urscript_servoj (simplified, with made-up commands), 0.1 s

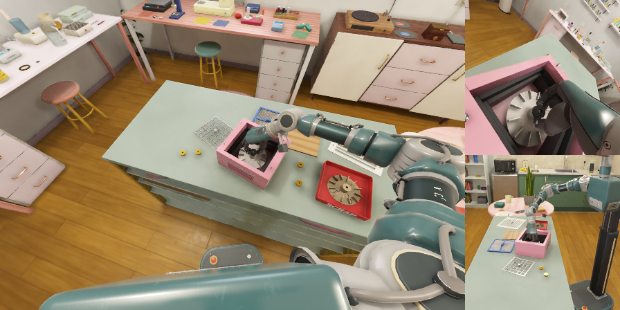R joints 60 54 -83 95 97 -45 -46, 506 -131 67, 0 0 -100, 27 96 0, 21, tips 15 26 124, 24 63 126, 6 63 125, -10 42 57, -22 41 51. Torso joints 760. Base. Head -5 58. Camera 122 -10 667, 53 -4 -85, -9 -100 0
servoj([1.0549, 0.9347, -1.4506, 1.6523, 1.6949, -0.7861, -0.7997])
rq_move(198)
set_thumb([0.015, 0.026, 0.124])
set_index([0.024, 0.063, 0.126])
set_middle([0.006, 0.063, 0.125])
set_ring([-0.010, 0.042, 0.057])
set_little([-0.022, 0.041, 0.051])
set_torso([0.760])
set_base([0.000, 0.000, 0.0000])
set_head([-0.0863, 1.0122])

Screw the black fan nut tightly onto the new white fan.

servoj([1.0271, 0.9863, -1.4642, 1.7787, 1.3458, -0.6514, -0.2377])
rq_move(238)
set_thumb([0.017, 0.037, 0.122])
set_index([0.023, 0.055, 0.124])
set_middle([0.006, 0.058, 0.123])
set_ring([-0.011, 0.043, 0.056])
set_little([-0.021, 0.042, 0.051])
set_base([0.000, 0.000, -0.0002])
set_head([-0.0840, 1.0094])
